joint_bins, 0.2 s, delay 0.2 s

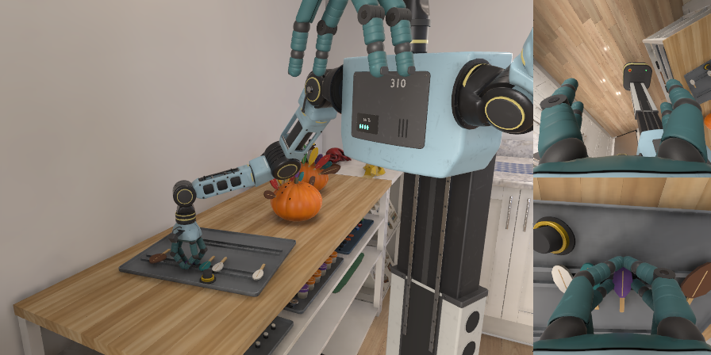R joints -1 38 7 71 39 -78 31, 370 -516 26, 0 0 -100, 66 -75 0, 0, tips 19 -3 130, 19 7 131, -19 20 131, -19 -19 131. L joints 151 40 -126 85 -48 102 -54, 449 239 594, 0 0 -100, 0 -100 0, 112, tips 19 66 131, 19 -66 131, -19 -66 131, -19 66 131. Torso joints 897. Base. Camera 762 583 587, -51 -82 -25, -85 53 -1

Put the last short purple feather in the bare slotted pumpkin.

126 129 130 133 129 125 130 0 128 128 128 128 128 128 128 128 128 128 128 128 128 128 128 128 128 128 128 255 128 128 128 128 128 128 128 128 128 128 128 128 128 128 128 128
